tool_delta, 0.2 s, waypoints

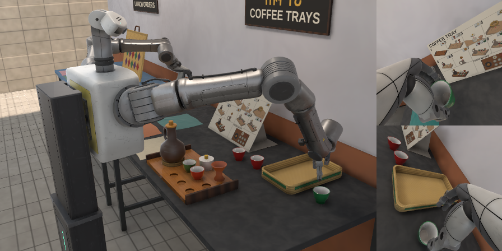R 470 693 1269, 1 100 0, 29 0 96, 75, tips 11 5 134, 26 97 136, 7 97 135, -11 44 71. L -37 524 1915, 1 100 0, -70 1 -71, 49, tips 13 -17 134, 25 -82 135, 7 -82 135, -11 -47 60. Base. Camera 828, -1 36 93, 100 4 0

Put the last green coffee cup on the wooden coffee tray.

R494500502500500500501t500500500i500499500r500500500 L500500500500500500485t500491499i499504499m500505499r500500500 B500500500
